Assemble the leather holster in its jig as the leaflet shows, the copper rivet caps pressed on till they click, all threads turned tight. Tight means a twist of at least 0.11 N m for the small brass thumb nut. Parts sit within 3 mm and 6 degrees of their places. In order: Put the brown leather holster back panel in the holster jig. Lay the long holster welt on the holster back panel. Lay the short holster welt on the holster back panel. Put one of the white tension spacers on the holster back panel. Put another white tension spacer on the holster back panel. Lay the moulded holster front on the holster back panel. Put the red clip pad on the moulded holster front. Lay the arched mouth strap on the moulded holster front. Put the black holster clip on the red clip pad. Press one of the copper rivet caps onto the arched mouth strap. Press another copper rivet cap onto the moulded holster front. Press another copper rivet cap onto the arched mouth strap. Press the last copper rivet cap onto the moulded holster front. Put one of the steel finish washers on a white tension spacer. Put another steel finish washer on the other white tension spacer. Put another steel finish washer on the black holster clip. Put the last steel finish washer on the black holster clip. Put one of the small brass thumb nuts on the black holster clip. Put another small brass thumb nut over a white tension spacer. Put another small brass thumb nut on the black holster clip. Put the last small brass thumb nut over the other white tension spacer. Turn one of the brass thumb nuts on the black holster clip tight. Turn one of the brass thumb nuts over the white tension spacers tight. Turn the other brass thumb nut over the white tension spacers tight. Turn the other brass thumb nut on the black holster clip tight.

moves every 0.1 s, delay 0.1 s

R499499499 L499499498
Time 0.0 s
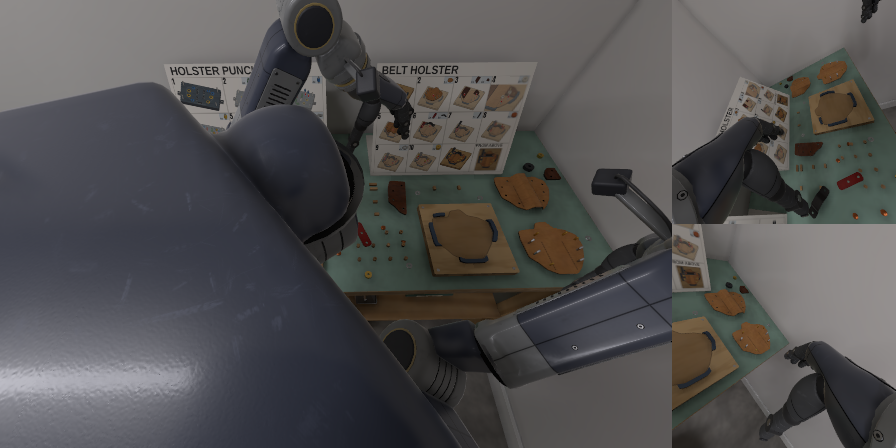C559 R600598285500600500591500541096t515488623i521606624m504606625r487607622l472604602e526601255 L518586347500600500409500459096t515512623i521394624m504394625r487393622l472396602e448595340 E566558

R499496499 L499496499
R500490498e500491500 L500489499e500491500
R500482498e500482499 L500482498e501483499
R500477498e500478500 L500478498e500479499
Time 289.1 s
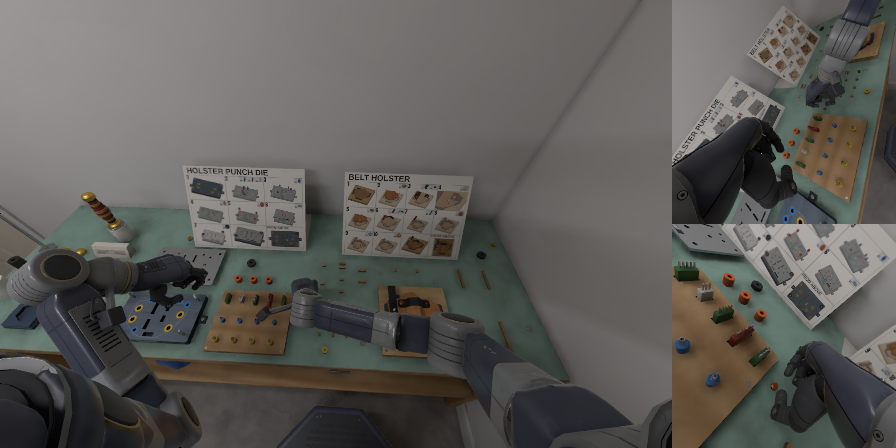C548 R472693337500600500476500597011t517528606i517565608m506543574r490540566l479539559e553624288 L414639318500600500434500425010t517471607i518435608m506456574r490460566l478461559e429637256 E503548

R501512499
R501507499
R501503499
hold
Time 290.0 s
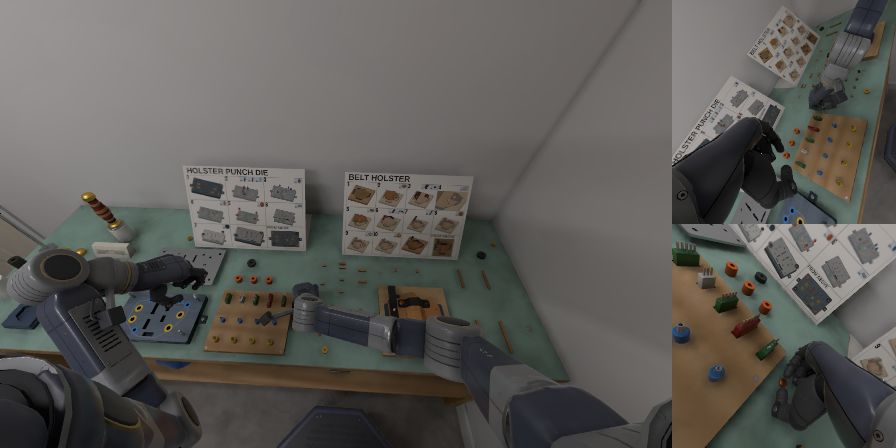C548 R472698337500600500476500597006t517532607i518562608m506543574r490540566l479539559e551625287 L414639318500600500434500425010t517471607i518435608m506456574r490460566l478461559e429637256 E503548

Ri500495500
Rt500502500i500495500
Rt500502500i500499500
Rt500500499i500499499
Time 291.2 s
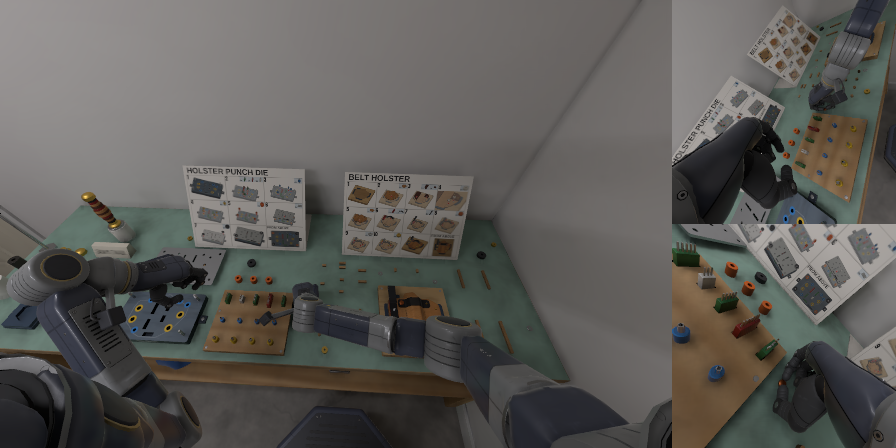C548 R472698337500600500476500597001t518534606i519557607m506543568r490540560l479540554e551625287 L414639318500600500434500425010t517471607i518435608m506456574r490460566l478461559e429637256 E503548

R501492500m500501497l500501498e501496505
R501490499
R501488499i500496499r500501499l500501499
R501479499
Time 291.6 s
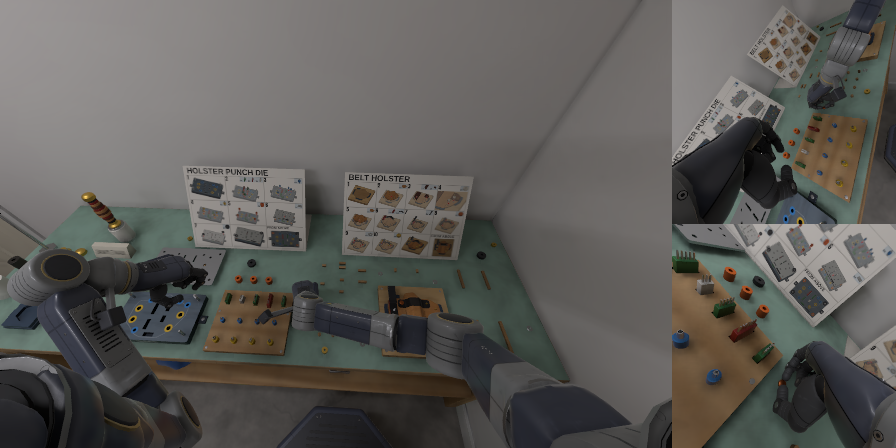C548 R472695337500600500476500597001t518534606i519557607m506544565r490541558l478541552e552624288 L414639318500600500434500425010t517471607i518435608m506456574r490460566l478461559e429637256 E503548

R501470499
R501468499
R501471499
R501483499
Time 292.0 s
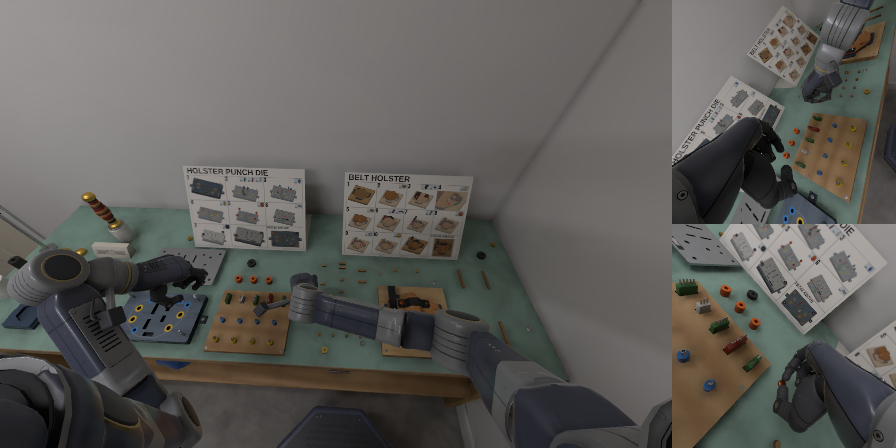C548 R472682337500600500476499597001t518534606i518557608m506544564r490542558l478541552e555623289 L414639318500600500434500425010t517471607i518435608m506456574r490460566l478461559e429637256 E503548

hold
hold
hold
R512499499500501500500e510500499
R526499499e521504493
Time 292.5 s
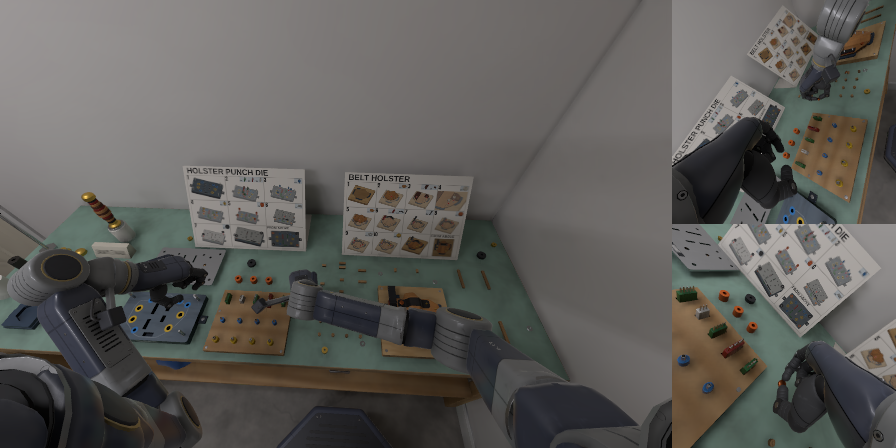C548 R472680337500600500476500597001t518534606i518557608m506544564r490542558l478541552e555623289 L414639318500600500434500425010t517471607i518435608m506456574r490460566l478461559e429637256 E503548

R539499498500501500500e531508484
R548500498500502500500i501496497r500501500e536510477
R552500498500503500500e537509472
R554500498e536506469
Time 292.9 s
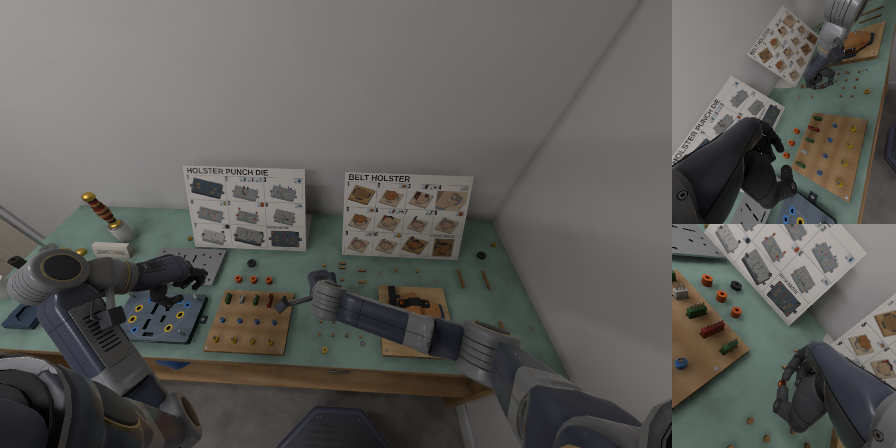C548 R488680337500600500479500598001t518534606i518557608m506544564r490542558l478541552e568626283 L414639318500600500434500425010t517471607i518435608m506456574r490460566l478461559e429637256 E503548

R554500498500502499500e535502469
R554500498499503499500e534498472
R554500498499503500500e534493474
R555500499e535488476
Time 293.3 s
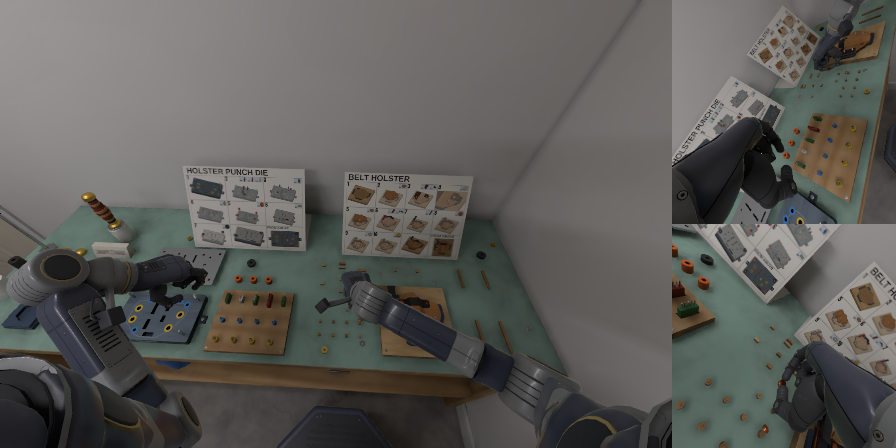C548 R511680336500600500482500598001t518534606i519557608m506544564r490543558l478541552e584627269 L414639318500600500434500425010t517471607i518435608m506456574r490460566l478461559e429637256 E503548

R556500499500502500500e534485478
R555500498500503499500e533482480
R554499498499503499500
R554499498499502500500
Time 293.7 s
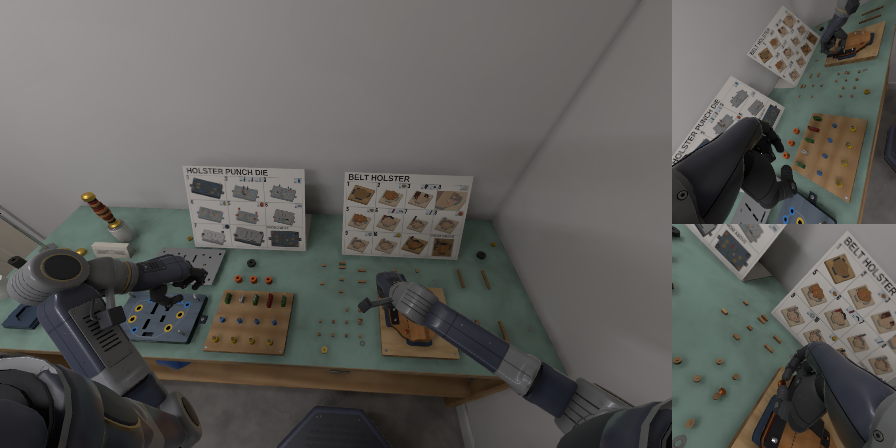C548 R535680336500600501486499599001t518534606i519557608m506544564r490543558l478541552e599621258 L414639318500600500434500425010t517471607i518435608m506456574r490460566l478461559e429637256 E503548

R554500498500502500500
R553500498500503500500
R545504498e518479489
R535509499500501500500e512484494
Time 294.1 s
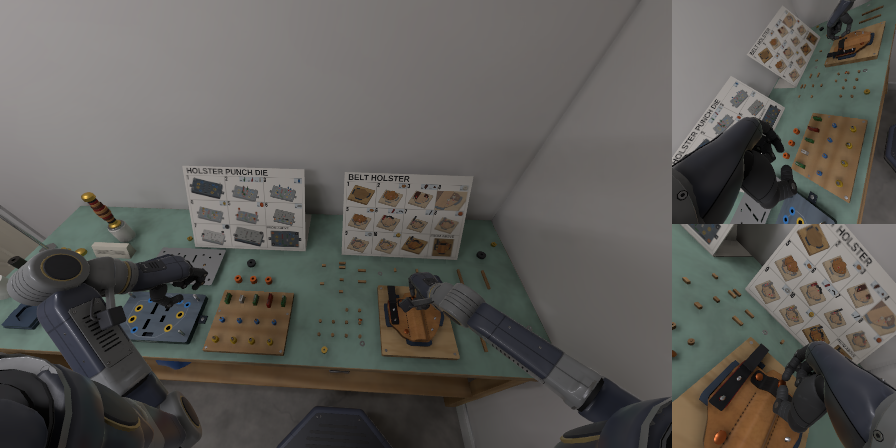C548 R559680336500600500490500599001t518534606i519557608m506544564r490543558l478541552e611611249 L414639318500600500434500425010t517471607i518435608m506456574r490460566l478461559e429637256 E503548

R520515500500501500500e503496498
R508518499e497504500
R501512499
hold
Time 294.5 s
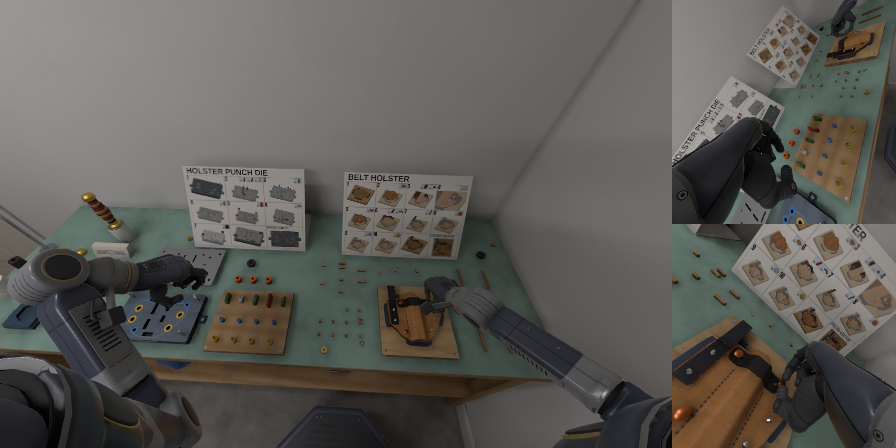C548 R569686336499600500491500600001t518534606i519557608m506544564r490543558l478541552e613608247 L414639318500600500434500425010t517471607i518435608m506456574r490460566l478461559e429637256 E503548

hold
hold
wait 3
R499500499
hold
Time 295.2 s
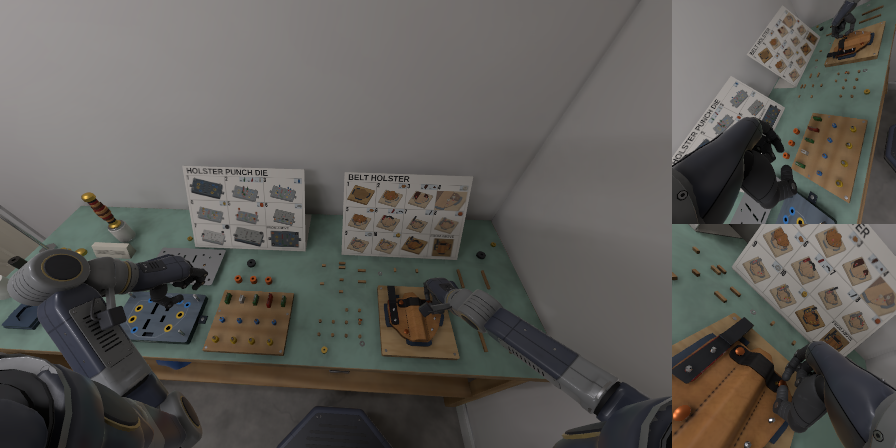C548 R569687336500600500491500600001t518534606i519557608m506544564r490543558l478541552e613609247 L414639318500600500434500425010t517471607i518435608m506456574r490460566l478461559e429637256 E503548

hold
R500499500
hold
Rt500504498i501495497
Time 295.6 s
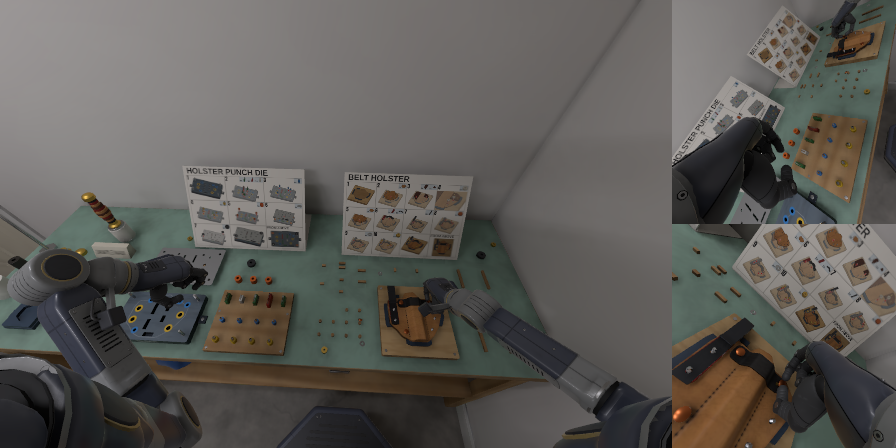C548 R569687336500600500491500600001t518534606i519557608m506544564r490543558l478541552e612609248 L414639318500600500434500425010t517471607i518435608m506456574r490460566l478461559e429637256 E503548

R498499499t500505498i501494497m500500499r499500499
R497499500l500501499
R498500500t500506498i501493497
R499502499t500506497m500501499r500501499
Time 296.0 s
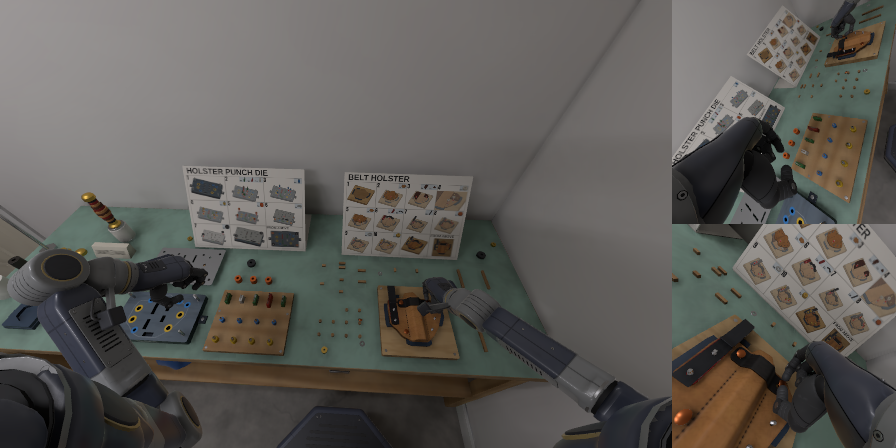C548 R569687336500600500491500600001t518534607i519556608m506544564r490542557l478542551e612609248 L414639318500600500434500425010t517471607i518435608m506456574r490460566l478461559e429637256 E503548

R499503499t500507497
R500503499
R500504499
R499505499
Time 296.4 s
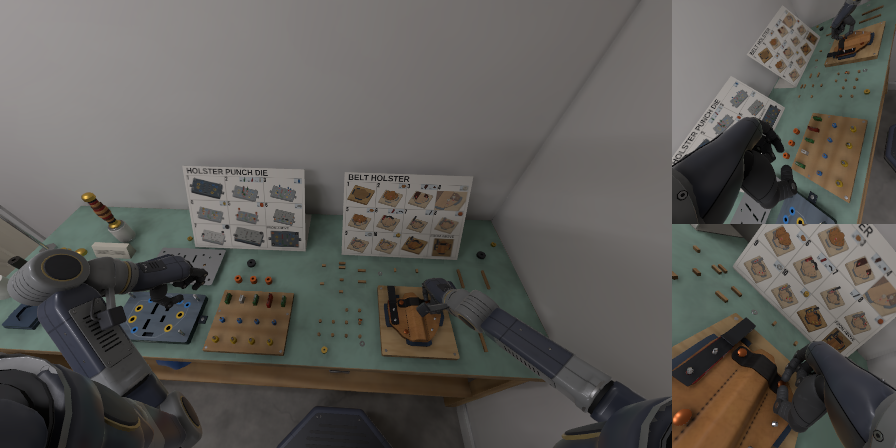C548 R568689336500600500491500600001t517534607i519556608m506545563r490543556l478542551e612610248 L414639318500600500434500425010t517471607i518435608m506456574r490460566l478461559e429637256 E503548

R500507499t501505498i501495497m500499501r500499500
R500509499t501504498i501496498m500499502r500499501l501499501
hold
R499507499t501505499m500500503r500499502l501499502
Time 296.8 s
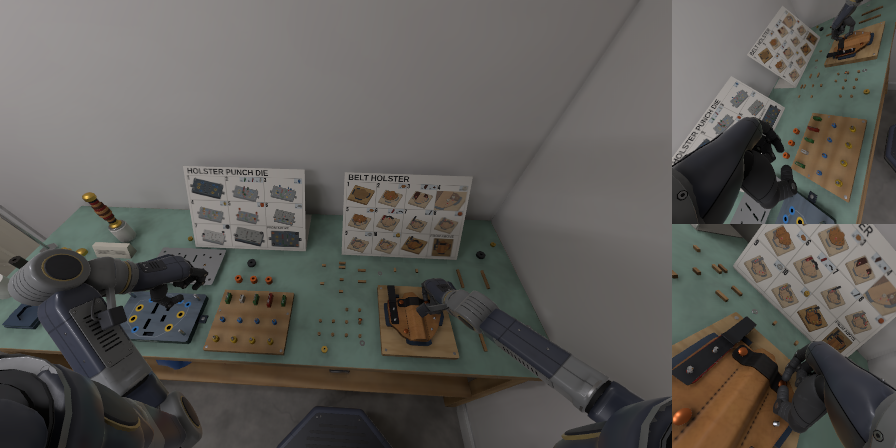C548 R569689337500600501491499600001t517534606i519556607m506544564r490542557l478541552e611611249 L414639319500600500434500425010t517471607i518435608m506456574r490460566l478461559e429637257 E503548

R499501499
R499496499
R499495499
hold
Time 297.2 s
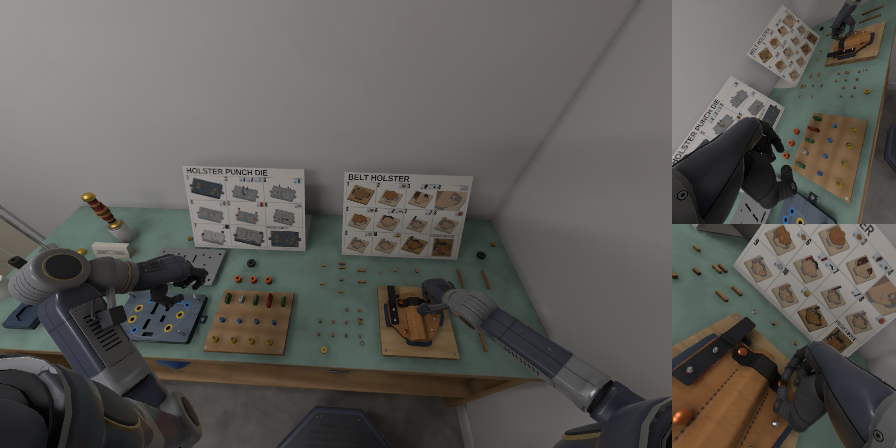C548 R568688336500600500491500600001t517534607i519556608m506544566r490542559l479541553e611610248 L414639319500600500434500425010t517471607i518435608m506456574r490460566l478461559e429637256 E503548

hold
hold
hold
hold
R500501499t500502499i500498499
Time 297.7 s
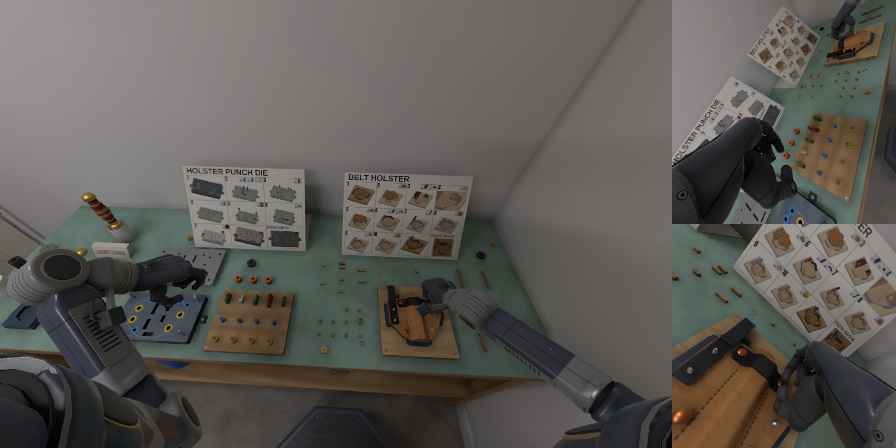C548 R568688336500600500491500600001t517534607i519556608m506544567r490542559l479541553e612610248 L414639318500600500434500425010t517471607i518435608m506456574r490460566l478461559e429637256 E503548

R500502498t499500500i500499500
Rt500498500i500502500
R499500498t500497500i500503500
Rt501495500i500505500
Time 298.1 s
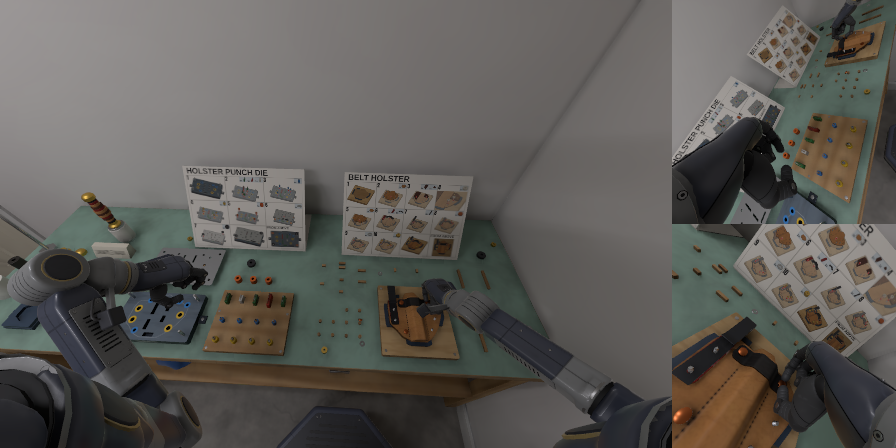C548 R569689336500600500491500600001t517534607i519556608m506544567r490542559l479541553e611610247 L414639318500600500434500425010t517471607i518435608m506456574r490460566l478461559e429637256 E503548

R500499499t500496500i499507500m500499503r500500502l500499502
R500495500m500499505r500500503l500499504
R500490500m500500505r500500504
R500487499m500500504l501499504
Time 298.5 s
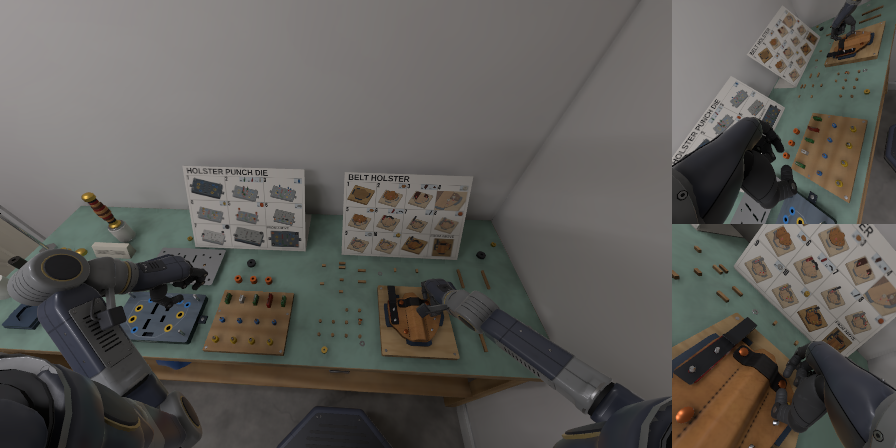C548 R568688336500600500491500600009t517529607i518564608m506544569r490541561l478540555e612610247 L414639318500600500434500425010t517471607i518435608m506456574r490460566l478461559e429637256 E503548

R501485498m500500503r500500502
R501483499r500500502l500500502
R500483499l500500501
R500490499r500499501
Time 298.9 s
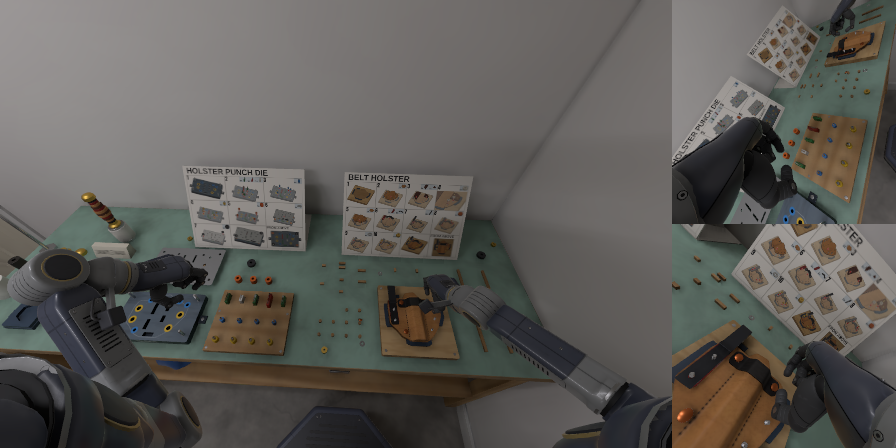C548 R569682336500600500491500600010t517529607i518565608m506543574r490541564l479539559e614607247 L414639318500600500434500425010t517471607i518435608m506456574r490460566l478461559e429637256 E503548

Rr500499501
hold
hold
R499499499r500500501e498504499
Re490515491
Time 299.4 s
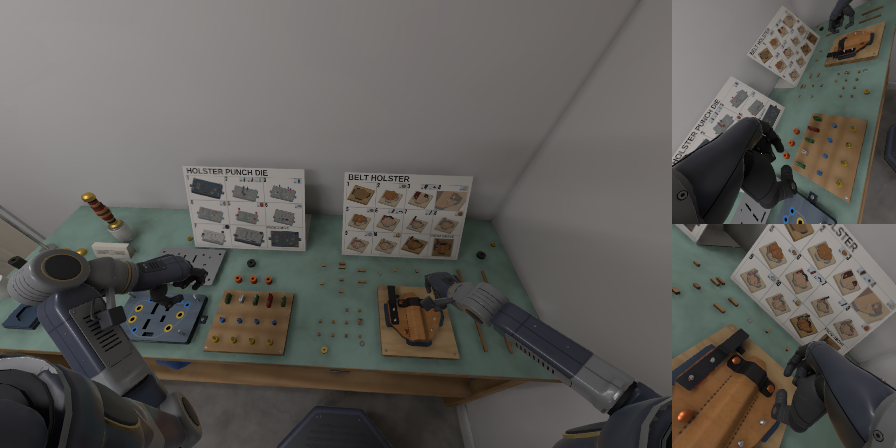C548 R569679336500600500491500600010t517529607i518565608m506543574r490540565l479539559e614606247 L414639318500600500434500425010t517471607i518435608m506456574r490460566l478461559e429637256 E503548

Re483524484
Re479526484
Re476525485
Re474525486
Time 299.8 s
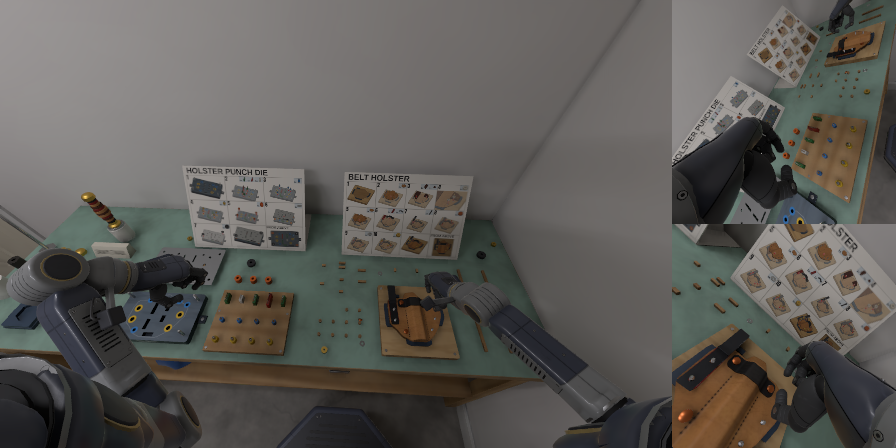C548 R568679336500600500491500600010t517529607i518565608m506543574r490540566l479539559e608615241 L414638318500600500434500425010t517471607i518435608m506456574r490460566l478461559e429637256 E503548

Re474523489
hold
hold
R498500499500498500500i500501500
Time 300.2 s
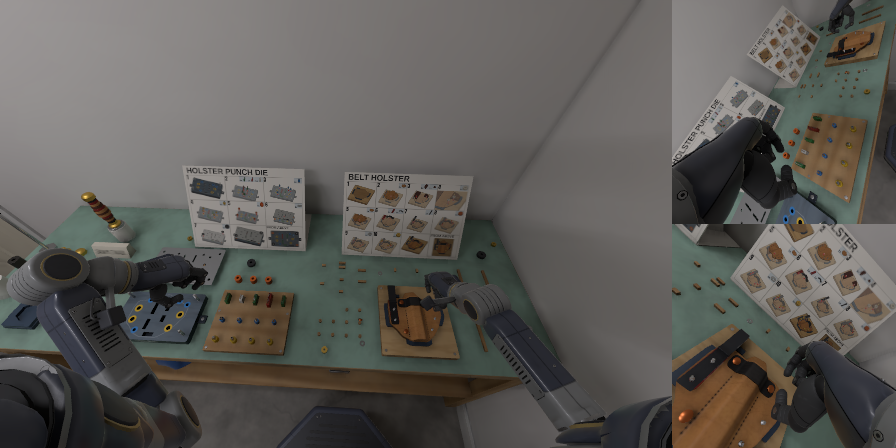C548 R568679336500600500491500600010t517529607i518565608m506543574r490540566l479539559e599623236 L414639319500600500434500425010t517471607i518435608m506456574r490460566l478461559e429637256 E503548

R488500497500490500500t500499500
R475500494500482500500
R465500492500476500500
R460500492501473500500
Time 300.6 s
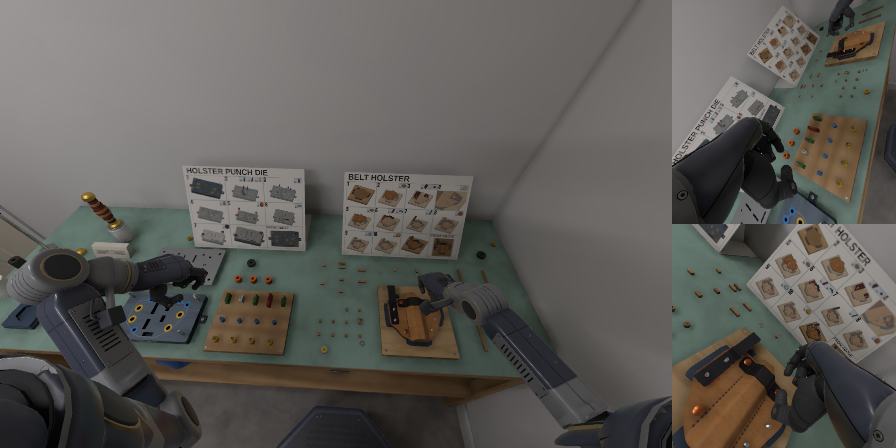C548 R563679335500600500476500597011t517528607i518566608m506544574r490540566l479539559e602620239 L414638319500600500434500425010t517471607i518435608m506456574r490460566l478461559e429637256 E503548

R458500491500471500500
R457500491500470500500
R456500491500470500500
R456500491500470501500
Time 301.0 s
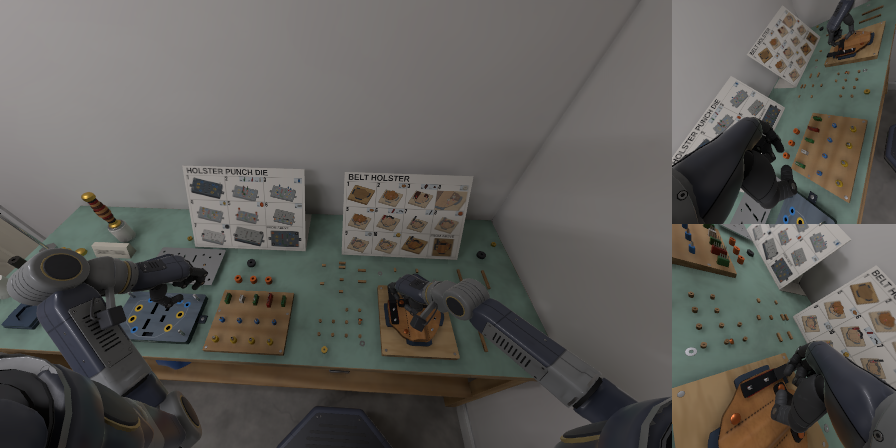C548 R544679331501600500437500578011t517528607i518566608m506544574r490540566l479539559e609613252 L414639319500600500434500425010t517471607i518435608m506456574r490460566l478461559e429637256 E503548

R456500491500471501500
R458500492500473500500
R465499493500476500500
R473499494500481501500
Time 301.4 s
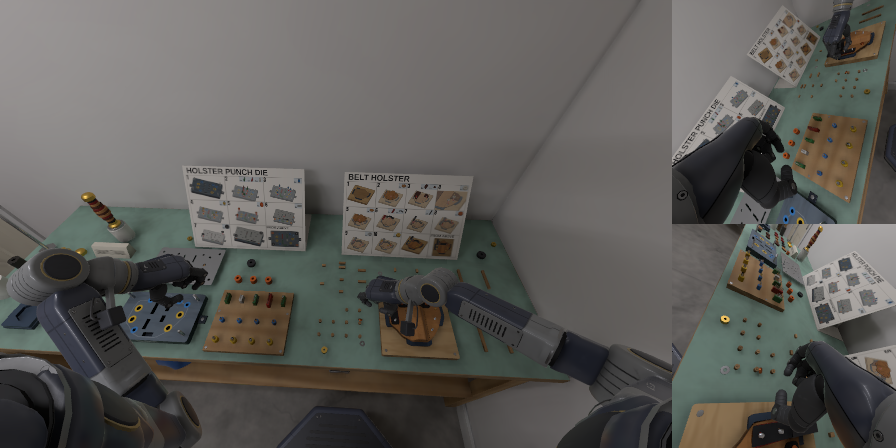C548 R525680328501600500410500543011t517528607i518566608m506544574r490540566l479539559e606609270 L414639318500600500434500425010t517471607i518435608m506456574r490460566l478461559e429637256 E503548

R485499497500490501500
R496500498
hold
R501500499501500500500
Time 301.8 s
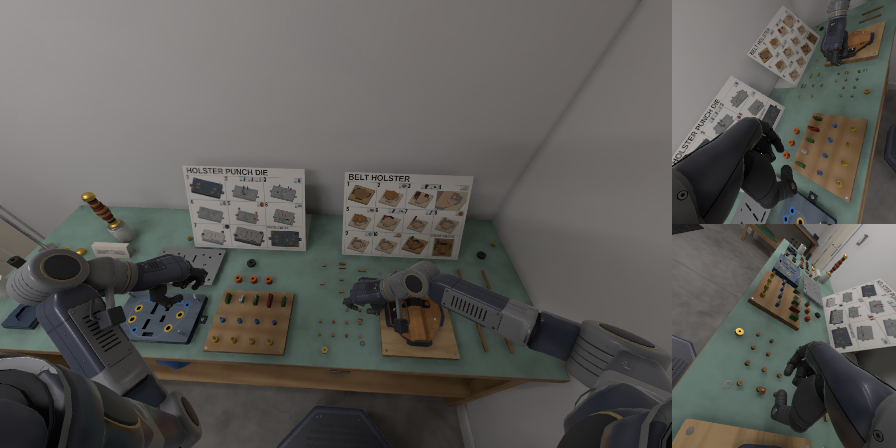C548 R517680326500600500403500526011t517528607i518566608m506544574r490540566l479539559e603608277 L414639318500600500434500425010t517471607i518435608m506456574r490460566l478461559e429637256 E503548

hold
R500499499
hold
hold
hold
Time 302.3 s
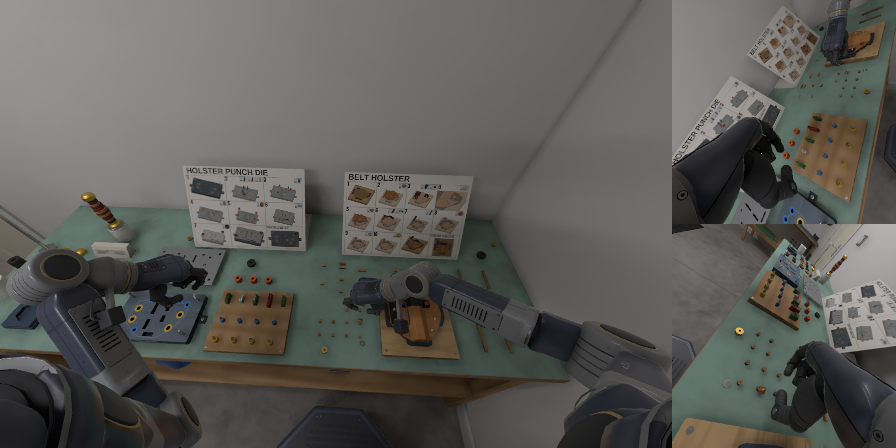C548 R518680326500600500403500525011t517528607i518566608m506544574r490540566l479539559e603608277 L414639318500600500434500425010t517471607i518435608m506456574r490460566l478461559e429637256 E503548

hold
R501500499
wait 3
R500512499500499500500
R500525499500498500500
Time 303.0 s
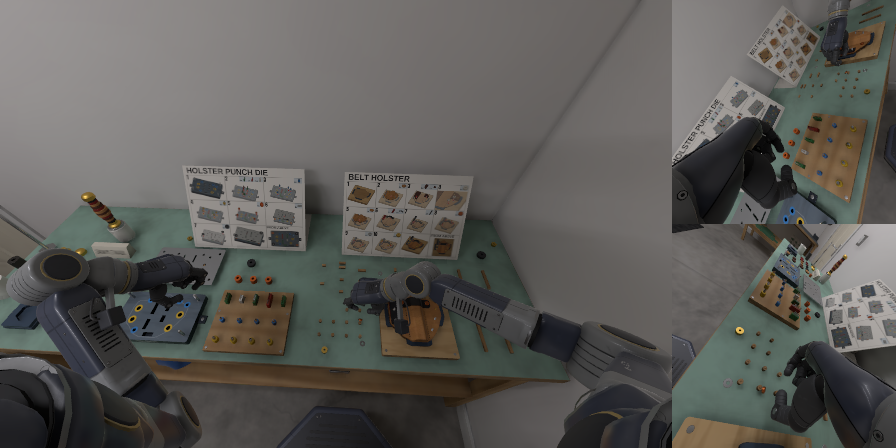C548 R518680326500600500403500526011t517528607i518566608m506544574r490540566l479539559e603608276 L414639318500600500434500425010t517471607i518435608m506456574r490460566l478461559e429637256 E503548

R500531498500497500500
R500530498
R500523499
R500516499
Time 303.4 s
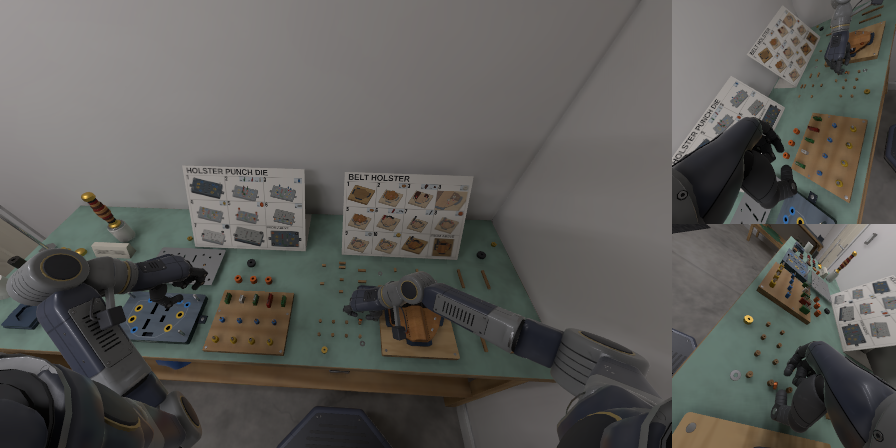C548 R518692326500600500403500522011t517528607i518566608m506544574r490540566l479539559e598614275 L414639318500600500434500425010t517471607i518435608m506456574r490460566l478461559e429637256 E503548

R500510499
R501506499
R500503499
hold
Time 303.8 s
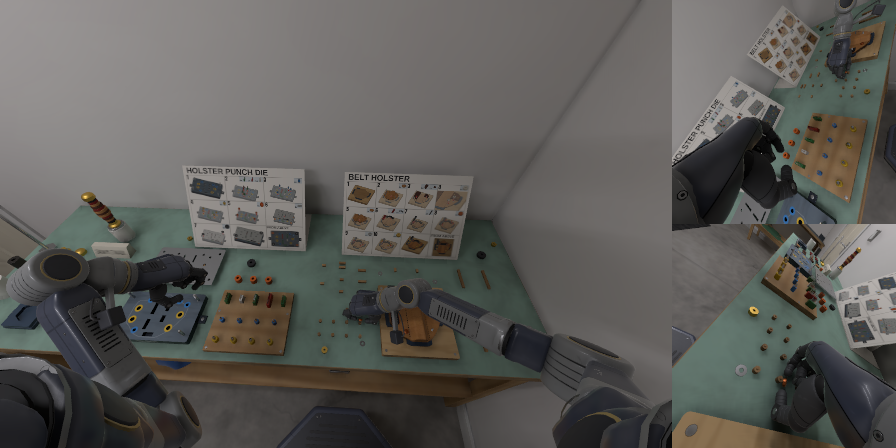C548 R518698326500600500403500522011t517528607i518566608m506544574r490540566l479539559e596617274 L414639318500600500434500425010t517471607i518435608m506456574r490460566l478461559e429637256 E503548

Ri499500500
Rt501505499i500496500
Ri500495500
hold
Rt500502500i501495500
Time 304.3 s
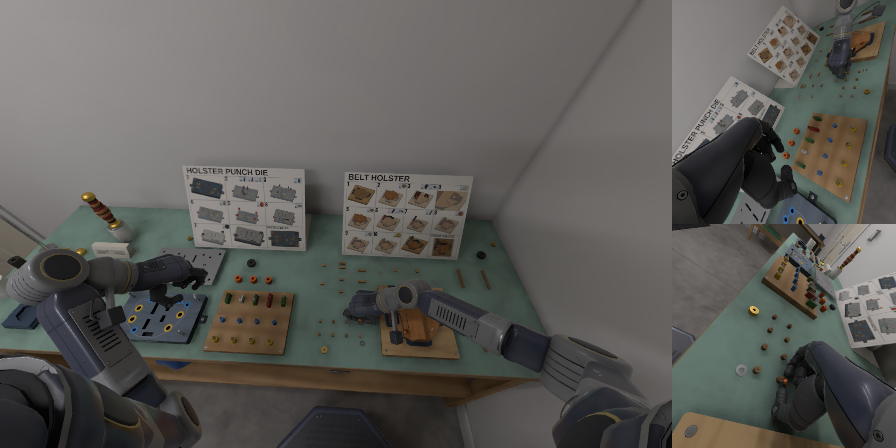C548 R518698326500600500403500522006t518531606i518562608m506544574r490540566l479539559e596617274 L414639318500600500434500425010t517471607i518435608m506456574r490460566l478461559e429637256 E503548

Ri501495500
Rt500502500
Rt500499500i499500500
Rt500501499i500499499m500500498r500500498l500501498
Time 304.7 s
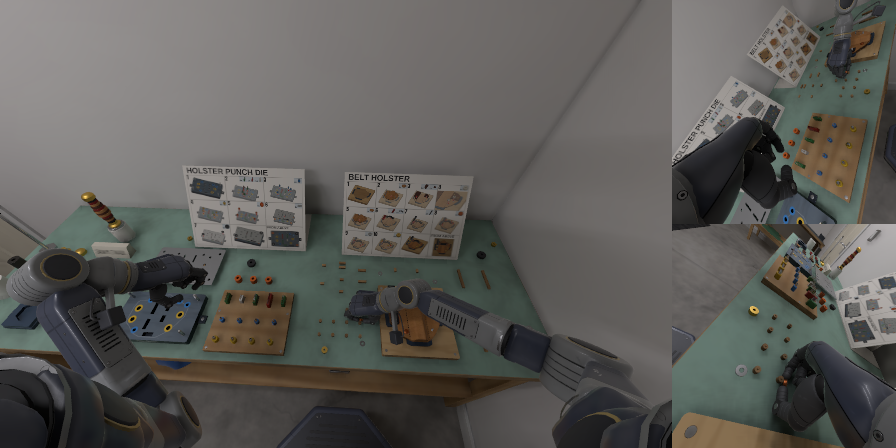C548 R517698326500600500403500522002t518533606i519558608m506544574r490540566l479539559e596617274 L414639318500600500434500425010t517471607i518435608m506456574r490460566l478461559e429637256 E503548

Rm500500497r500500497l501500497
Rt500503499i500497499m500500497r500500497l501500497
Rm500500497r500500497l501500498
Rm500500497r500500497l500501498
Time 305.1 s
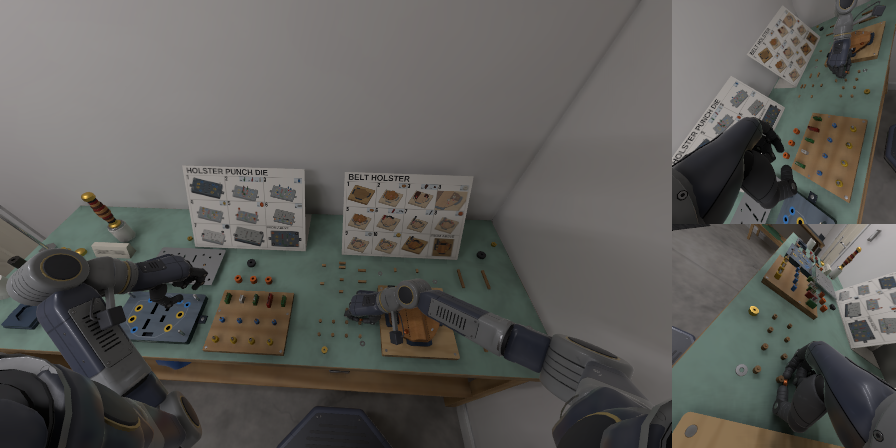C548 R518698326500600500403500522002t518534606i518558607m506544571r490540563l479539557e596617274 L414639318500600500434500425010t517471607i518435608m506456574r490460566l478461559e429637256 E503548

Rt500503499m500500497
Rm500500497r500501498l500501498
Ri500497499
hold
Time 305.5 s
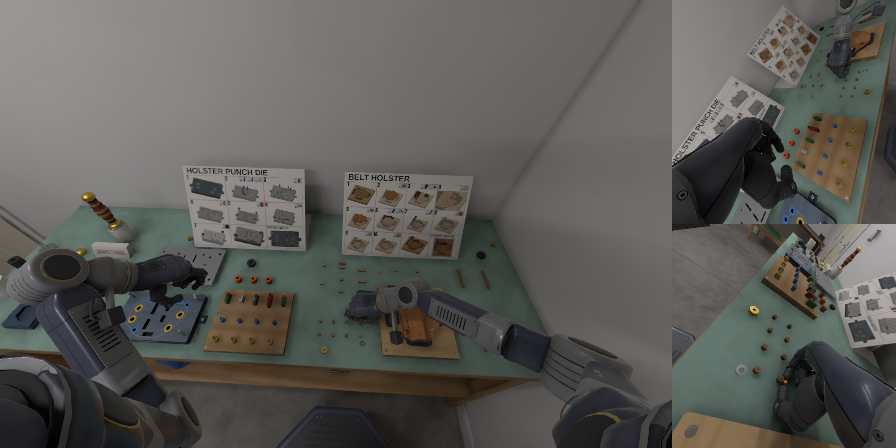C548 R518698326500600500403500522001t517534606i518557607m507544568r490541561l479540555e596617274 L414639318500600500434500425010t517471607i518435608m506456574r490460566l478461559e429637256 E503548

hold
R501499501505498499500e502497501
R501498502510497498500
R501498503513497497500
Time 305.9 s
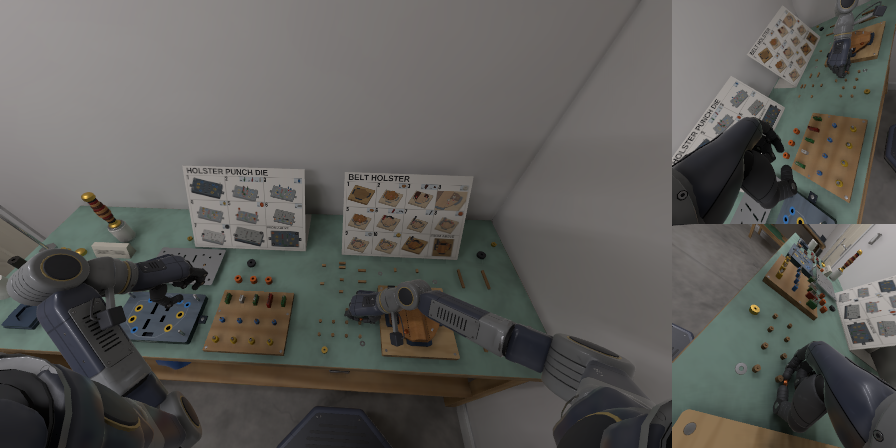C548 R518698327501600506402500521001t517534606i518557608m507544567r490541560l479541554e596616274 L414639318500600500434500425010t517471607i518435608m506456574r490460566l478461559e429637256 E503548

R501498503515498497500
R500499502516498498500
R500499501516498498500
R500499502514498497500
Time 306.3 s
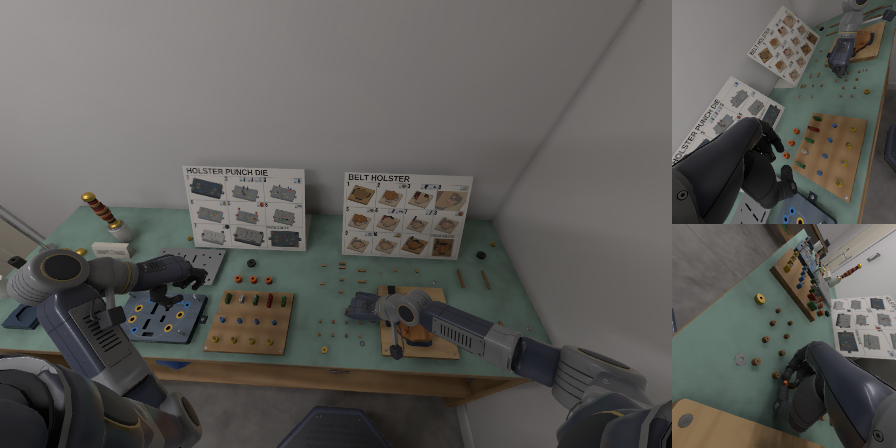C548 R518697329504596528401500517001t517534606i518557608m507544567r490541560l479541554e598617270 L414639318500600500434500425010t517471607i518435608m506456574r490460566l478461559e429637256 E503548

R500500501511498498500r500501499
R500501500t500501500i500499500r500500499
R500500500t500499500i500501500r500499500
Rt500497500i500502500r500500501
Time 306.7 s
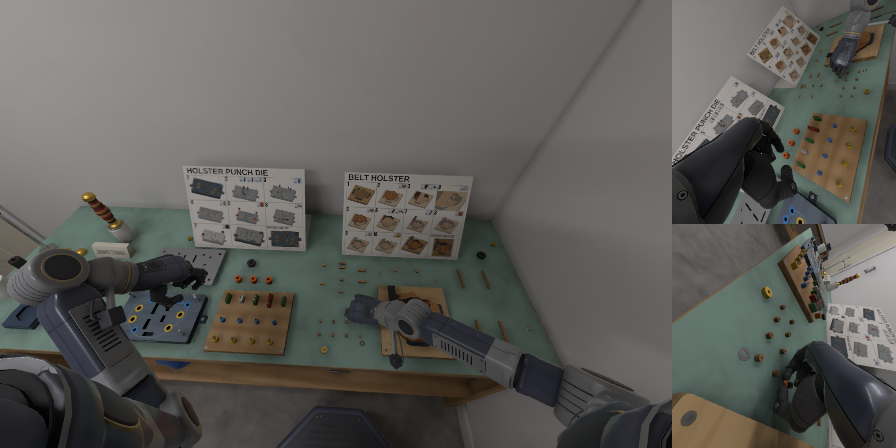C548 R518697331506591540401500515002t517534606i518557608m507544567r490541559l479541554e598620264 L414639318500600500434500425010t517471607i518435608m506456574r490460566l478461559e429637256 E503548

Rt500496500i500504500
Rt500496500i499505500
Rt500497500i499508500m500500503r500500502l500500502
Ri499507500m500500505l500500503
